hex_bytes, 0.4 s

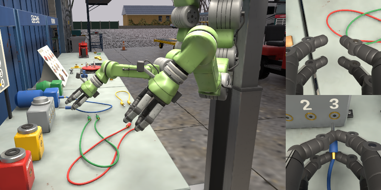R -344 364 1093, -76 63 -15, -20 0 98, 0, tips 18 -1 145, 18 8 147, -18 9 145, -18 -9 145. L -25 243 596, -64 77 2, 3 0 100, 16, tips 18 16 147, 18 -16 147, -18 -16 146, -18 16 147. Base. Camera 427, 0 28 96, 100 1 0

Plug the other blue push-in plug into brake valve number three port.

84B81C8797E6736808FFF800800800800800800800800800800800800800800800800800800DE6800800800800800800800800800800800800800800800
